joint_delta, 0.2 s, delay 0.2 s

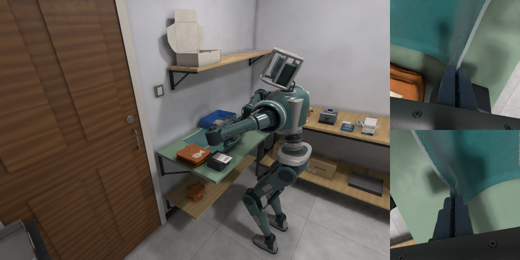R joints 79 27 -98 126 62 -88 11, 340 -56 97, 22 0 -98, 98 0 22, 3. L joints 72 57 -92 137 58 -84 -8, 339 188 94, 22 1 -98, -98 0 -22, 3. Torso joints 389. Base. Camera -296 1209 806, 60 -67 -43, -76 -64 -7

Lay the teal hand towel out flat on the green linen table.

R432476410545356500602497 L401507422547310522578497 B500500500
